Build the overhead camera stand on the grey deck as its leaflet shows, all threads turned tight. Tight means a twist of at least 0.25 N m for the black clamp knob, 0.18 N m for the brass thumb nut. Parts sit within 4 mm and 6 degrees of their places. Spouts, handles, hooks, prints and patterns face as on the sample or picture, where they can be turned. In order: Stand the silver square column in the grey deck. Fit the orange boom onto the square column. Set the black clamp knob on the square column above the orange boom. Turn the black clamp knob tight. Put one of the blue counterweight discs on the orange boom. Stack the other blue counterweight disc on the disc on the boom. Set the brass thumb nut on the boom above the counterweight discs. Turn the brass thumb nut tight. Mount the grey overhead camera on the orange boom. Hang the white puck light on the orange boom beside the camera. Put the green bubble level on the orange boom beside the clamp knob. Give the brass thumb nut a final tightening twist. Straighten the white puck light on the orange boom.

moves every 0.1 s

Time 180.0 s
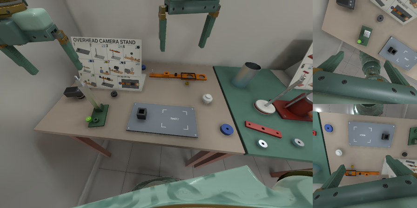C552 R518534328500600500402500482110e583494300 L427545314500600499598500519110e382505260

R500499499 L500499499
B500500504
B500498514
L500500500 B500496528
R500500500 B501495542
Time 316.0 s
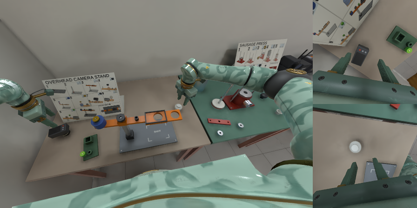C552 R537619346500600499551499414043e597553308 L365622312501600499559499419073e365544244

L475541493501518501500
L481531495501513501500
L488520497500508500500
L494508499
hold
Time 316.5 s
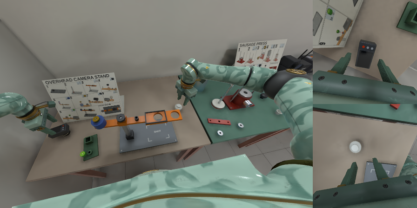C552 R537620346500600499551499414043e597553307 L357634310500600499544499410073e367549245

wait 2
L500500500
L500501500
L501506500
L501513499501500500500
L500520499
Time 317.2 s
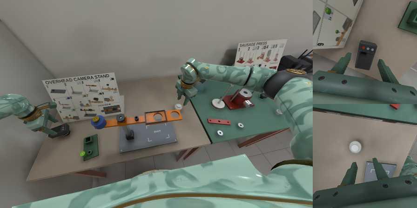C552 R537620346500600499551499414043e597553308 L357637310500600500544500410073e367551246

L500522499
L500519499
L501513499
L500506499
hold
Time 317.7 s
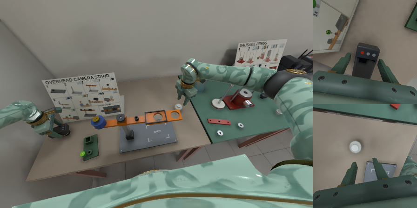C552 R537620346500600499551499414043e597553307 L357645310500600500544500410073e369555247

hold
hold
L500500500500499501460
L500500500500499501460
L501499499500500500460
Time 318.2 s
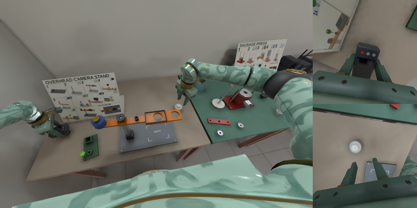C552 R537620346500600499551499414043e597553307 L357646310500600500545500411050e369555248

L500499499500500500490
L500499500500500500490
L500499500500500500490
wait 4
L501490500
L503481500
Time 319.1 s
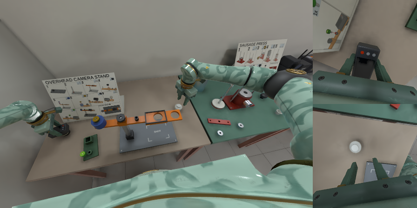C552 R537620346500600499551499414043e597553307 L357644310500600500545500411050e369554247

L514471502
L526464504500501500500
L536462507500502500500e496483499
L544464509500503499500e498483502
L547466509500503499500
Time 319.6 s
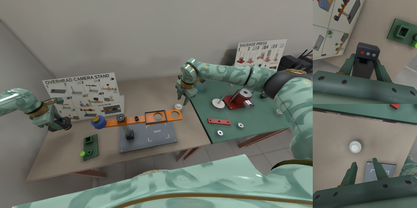C552 R537619346500600499551499414043e597553308 L372627313499600501543501410050e366546245

L549468509500503500500
L550469509500503500500
L550470509500503499500
L550471510499504499500
L551472510499504500500
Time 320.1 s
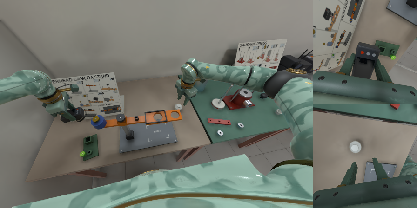C552 R537619346500600499551499414043e597552308 L397611318500600500537501407050e369541253

L552473509500504500500
L551474507500504500500e515485526
L552474506500504499500e519483529
L552475505500504499500
L552477504500504500500
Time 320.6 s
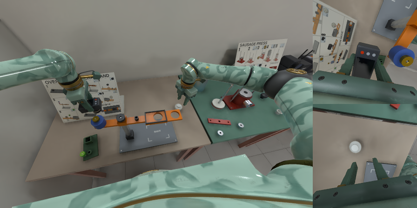C552 R537619346500600499551499414043e597552307 L425598322500600500531500405050e378533267

L553478503500504500500
L553480500500504500500
L554481498500504499500
L555484496500504499500
L555487493500504500500
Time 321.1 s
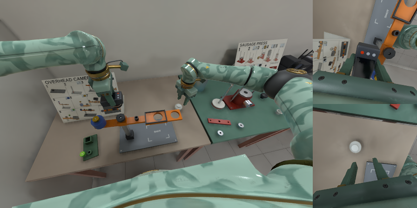C552 R537619346500600499551499414043e597552307 L454588322499600500523500403050e394525282

L555491490500504500500
L555494487500504499500
L555498485500503499500
L554502484500503499500
L551507484
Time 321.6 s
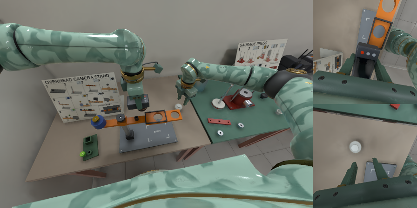C552 R537619346500600499551499414043e597552307 L483586316499600500517500401050e416521292

L545510485500502500500
L533510488500502500500
L520508492
L509505496
hold
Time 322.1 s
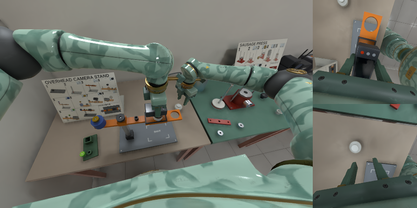C552 R537619346500600499551499414043e597552307 L499590310499600500515500401050e429523296

hold
hold
L499501500500501499500
L499504500500501498500
L499507500
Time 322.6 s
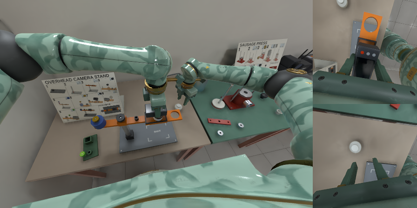C552 R537619346500600499551499414043e597552307 L499592311501600500514500401050e428524296

L499507500
L500506500
L500506499
L500506499
L500505500
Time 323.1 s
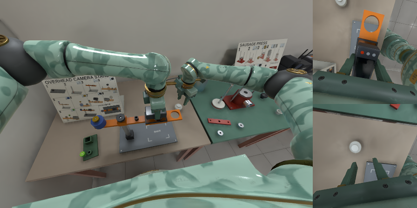C552 R537619346500600499551499414043e597552307 L498596311501600500514500401050e428527296

L500502500
hold
L500499499
hold
L500500499
L500505499
L499510499
